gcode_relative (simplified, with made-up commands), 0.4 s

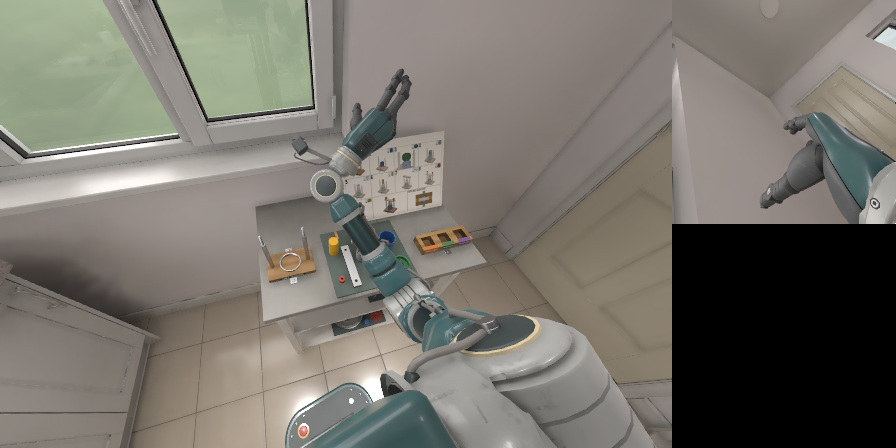R 555 -347 523, 73 -62 28, -63 -44 64, 96, tips 15 -12 123, 23 106 124, 6 106 125, -10 40 66, -21 39 60. Base. Head -26 51. Camera 122 -37 736, 56 -28 -78, -44 -90 0

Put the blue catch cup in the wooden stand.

G91 G1 X-37.8 Y-39.5 Z-1.4 A-13.1 B3.1 C8.5 S96.0
